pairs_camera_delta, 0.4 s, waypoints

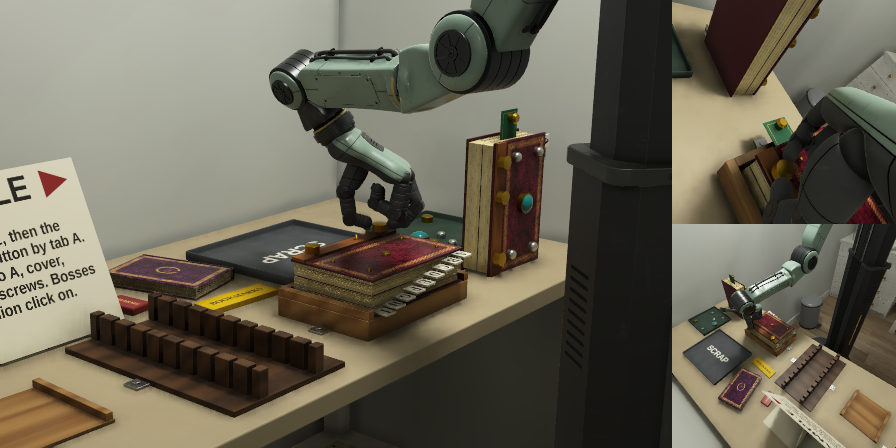R 67 11 1699, -2 96 26, 99 4 -9, 11, tips 22 34 129, 24 75 130, 8 54 76, -13 52 68. Base. Camera 535, 1 -97 -26

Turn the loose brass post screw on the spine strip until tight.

position x=+0 y=+0 z=+1 rotation rx=+0.0 ry=-3.1 rz=-0.8 grip=+1 thumb thumb_x=+0 thumb_y=-1 thumb_z=+0 index index_x=+0 index_y=+1 index_z=+0 middle middle_x=+0 middle_y=-2 middle_z=+9 ring ring_x=+0 ring_y=-1 ring_z=+6 | base forward=+1 left=+0 turn_left=+0.0
